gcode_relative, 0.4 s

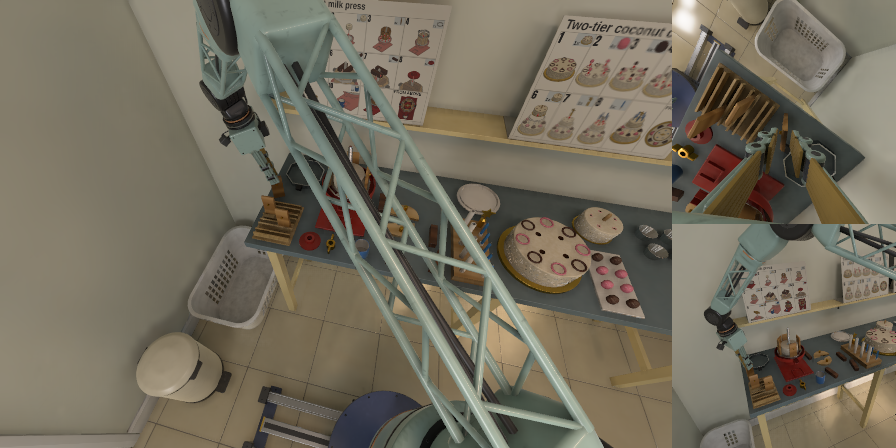R 732 621 118, 10 -19 -98, 88 48 0, 26. Base. Camera 51 227 844, 58 13 -81, 22 -97 0

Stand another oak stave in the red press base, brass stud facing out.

G91 G1 X0.7 Y-2.0 Z-10.1 A0.4 B0.2 C-0.1 S0.0
